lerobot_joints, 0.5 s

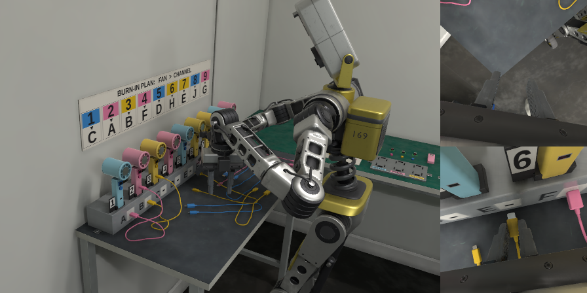R joints 61 4 -88 73 31 -72 75, 533 45 47, 53 2 -85, 4 -100 0, 16. L joints -42 63 63 131 85 -115 -35, 232 435 232, 0 0 -100, -80 -61 0, 42. Torso joints 461. Base. Camera -254 1376 808, 43 -82 -39, -87 -49 6
{"right_j1.pos": 61.3, "right_j2.pos": 3.7, "right_j3.pos": -87.5, "right_j4.pos": 73.0, "right_j5.pos": 31.4, "right_j6.pos": -72.1, "right_j7.pos": 75.3, "right_grip.pos": 14, "left_j1.pos": -42.4, "left_j2.pos": 62.9, "left_j3.pos": 62.5, "left_j4.pos": 130.6, "left_j5.pos": 85.2, "left_j6.pos": -115.0, "left_j7.pos": -35.1, "left_grip.pos": 38, "t1.pos": 460.5, "forward.pos": 0.0, "left.pos": 0.0, "turn_left.pos": 0.0}

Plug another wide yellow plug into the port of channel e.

{"right_j1.pos": 61.8, "right_j2.pos": 2.3, "right_j3.pos": -86.8, "right_j4.pos": 69.6, "right_j5.pos": 32.4, "right_j6.pos": -71.3, "right_j7.pos": 73.7, "right_grip.pos": 0, "left_j1.pos": -42.4, "left_j2.pos": 63.0, "left_j3.pos": 62.5, "left_j4.pos": 130.6, "left_j5.pos": 85.2, "left_j6.pos": -115.0, "left_j7.pos": -35.1, "left_grip.pos": 38, "t1.pos": 460.5, "forward.pos": -0.1, "left.pos": 0.0, "turn_left.pos": 0.0}
